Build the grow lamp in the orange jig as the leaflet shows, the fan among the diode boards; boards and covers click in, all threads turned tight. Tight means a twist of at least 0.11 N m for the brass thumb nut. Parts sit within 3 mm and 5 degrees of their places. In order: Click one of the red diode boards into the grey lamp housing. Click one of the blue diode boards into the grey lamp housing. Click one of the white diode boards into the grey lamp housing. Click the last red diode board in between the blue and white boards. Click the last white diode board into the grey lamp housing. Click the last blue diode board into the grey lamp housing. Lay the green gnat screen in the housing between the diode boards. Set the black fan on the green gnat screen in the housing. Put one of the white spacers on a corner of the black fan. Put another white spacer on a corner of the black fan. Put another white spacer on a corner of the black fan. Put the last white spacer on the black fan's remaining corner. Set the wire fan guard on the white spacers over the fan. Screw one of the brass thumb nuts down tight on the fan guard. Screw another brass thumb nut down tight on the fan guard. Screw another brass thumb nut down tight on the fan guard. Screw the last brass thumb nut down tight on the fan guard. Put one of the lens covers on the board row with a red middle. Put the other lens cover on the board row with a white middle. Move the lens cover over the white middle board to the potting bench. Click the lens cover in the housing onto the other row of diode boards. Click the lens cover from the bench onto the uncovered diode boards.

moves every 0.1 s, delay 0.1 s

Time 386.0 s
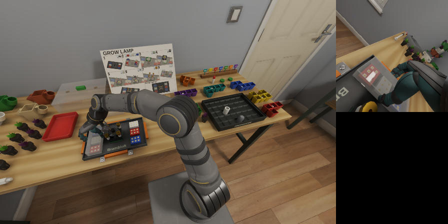C548 R414629326500600500404500473053t513506605i518571606m504571605e507561302

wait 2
R501499500
Rt501523497i499486498m500491498
R501499501500499500500t501527496i499483498m500489498
R502500502t501528496
R502501502t501528495
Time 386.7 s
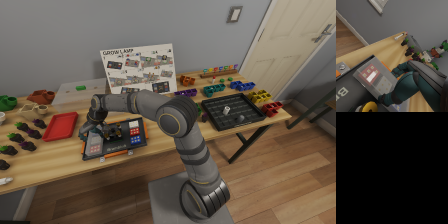C548 R414629326500600500404500473052t513506605i517571605m503571605e506561303

hold
R501501500
R501501500
R501502500
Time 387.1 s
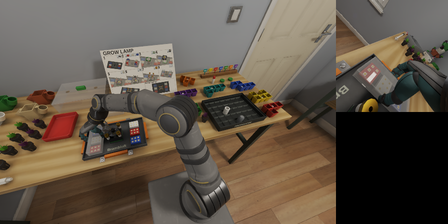C548 R414629326500600500404500473052t513506605i517571605m503571605e506561303

hold
R500501501
hold
hold
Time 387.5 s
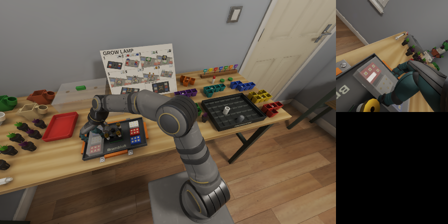C548 R414630326500600500404500473052t513506605i518571605m503571605e506561303

hold
R501501500t502536492i500477496m500487497
R501503500t502538491i500476496m500486497
R501505500
R501508500t502538490i499476495
R501511501
R501514501
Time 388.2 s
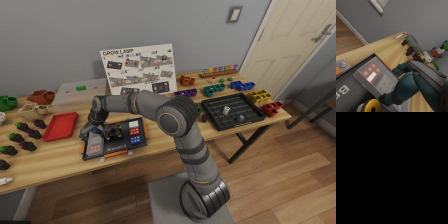C548 R414631326499600500404499473052t512506604i518570605m503571605e506561303

R501516501
R501518501
R501518501
R501518501
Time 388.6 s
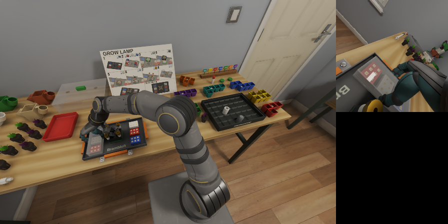C548 R413631326499600501404499473052t512506604i517569605m503570604e505562304

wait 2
R501511502
R501505502
R501500502
R501497502499500499500
